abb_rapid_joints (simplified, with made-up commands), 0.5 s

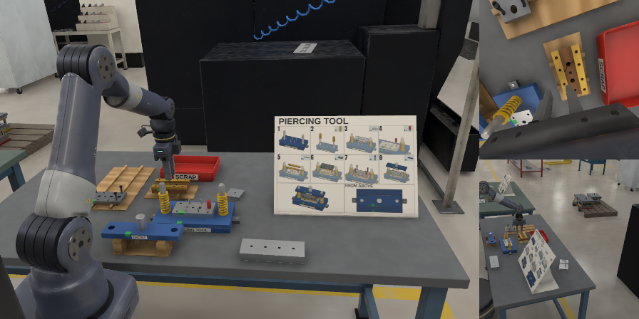R joints 9 38 79 0 63 -100, 541 -76 91, 0 0 -100, 100 2 -1, 28. Torso joints 487. Base. Camera -494 -471 650, 89 14 -43, 13 -99 -4
MoveAbsJ [8.9,38.4,78.9,-0.3,62.8,-100.2], v10, fine, tool0;
g_MoveTo 27.8;
Set_torso [486.6];
Set_base [0.0,0.0,0.0];

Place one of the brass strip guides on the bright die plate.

MoveAbsJ [7.2,41.3,78.1,0.1,60.6,-98.6], v60, fine, tool0;
Set_base [0.0,-0.1,0.0];
